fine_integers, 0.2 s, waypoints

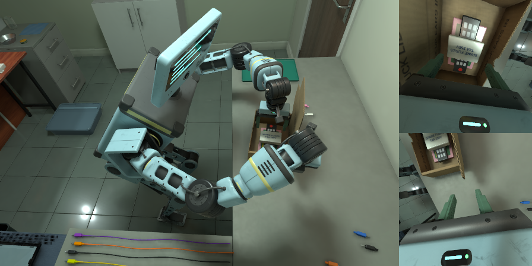R 630 -222 194, 3 35 -94, 100 -7 0, 45. L 564 19 102, 0 0 -100, -100 5 0, 97. Base. Camera 478 -726 927, -19 62 -76, 98 19 -9
63037,-22234,19384,-20988,-19606,-3839,4529,56351,1933,10157,-21585,22766,16,9713,0,0,0

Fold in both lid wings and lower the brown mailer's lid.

63068,-22179,19365,-20992,-19607,-3832,4529,56160,6419,12439,-21609,22778,31,9577,-7,0,1
